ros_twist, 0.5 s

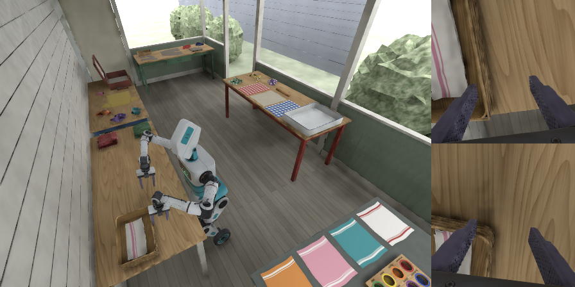R 434 -105 213, 15 3 -99, -97 21 -14, 80. L 469 235 211, 13 -8 -99, -97 20 -14, 80. Base. Camera 531 1113 1506, -41 -66 -64, -83 56 -5

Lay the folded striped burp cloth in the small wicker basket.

finished: true
